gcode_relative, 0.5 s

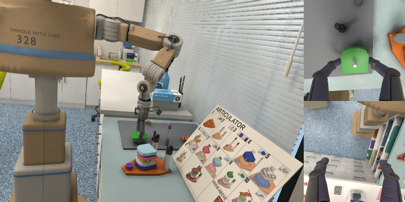R 285 -196 424, 0 0 -100, 0 100 0, 126, tips 0 -74 146, 0 74 147. L 244 415 45, 0 -1 -100, 99 -16 1, 62, tips 0 41 146, 0 -38 147. Base. Camera 1106 102 509, -88 36 -30, 33 93 15

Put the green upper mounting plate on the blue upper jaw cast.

T1 G91 G1 X0.4 Y-0.2 Z-0.1
T2 G91 G1 X25.5 Y-29.4 Z43.5 A0.0 B0.1 C31.7 S46.8
T2 M100 (index) 0.0 -1.0 0.5
